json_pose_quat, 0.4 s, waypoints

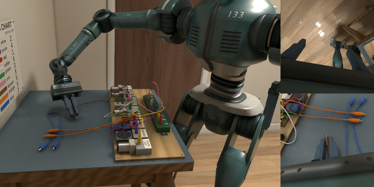R 444 -350 30, 17 75 -64, 98 -22 0, 10. L 379 334 227, 0 0 -100, 0 -100 0, 110. Base. Camera 862 368 444, -68 -63 -37, -69 72 5
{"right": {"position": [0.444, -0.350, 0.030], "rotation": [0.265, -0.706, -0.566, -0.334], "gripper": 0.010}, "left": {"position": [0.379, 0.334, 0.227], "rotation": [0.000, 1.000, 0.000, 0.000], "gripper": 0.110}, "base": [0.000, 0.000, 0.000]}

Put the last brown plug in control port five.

{"right": {"position": [0.418, -0.332, 0.103], "rotation": [0.210, -0.572, -0.712, -0.348], "gripper": 0.000}, "left": {"position": [0.379, 0.333, 0.227]}}
